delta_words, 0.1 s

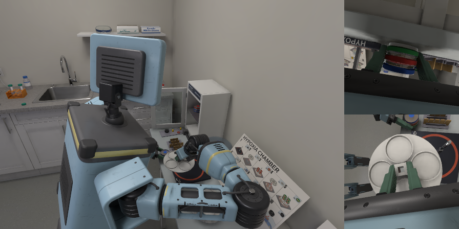R 52 654 728, -34 81 47, 81 1 58, 21. L -27 831 943, 84 53 11, -14 1 99, 58. Base. Camera 850, 1 49 87, 100 -2 0

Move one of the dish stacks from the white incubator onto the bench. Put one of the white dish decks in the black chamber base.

R right 14 away 19 cw 4 close 10 L left 1 up 2 open 18
